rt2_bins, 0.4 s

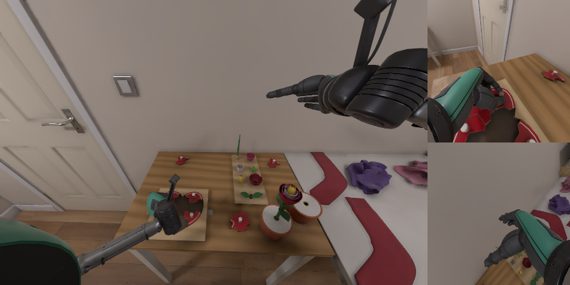R 517 -64 457, 63 67 -39, 71 -70 -6, 96, tips 15 -12 123, 21 106 124, 4 106 125, -13 107 122, -28 104 102. L 388 307 40, 64 4 -76, 6 -100 -1, 2, tips 15 -35 125, 16 -59 126, 7 -44 67, -10 -41 59, -21 -40 54. Camera 113 23 580, 76 21 -61, 26 -97 -2

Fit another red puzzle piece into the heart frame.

0 128 128 128 128 128 128 0 128 128 128 128 128 128 128 128 128 128 128 128 128 128 128 128 128 126 129 128 128 255 128 131 129 128 126 129 128 128 128 128 128 128 128 128 128
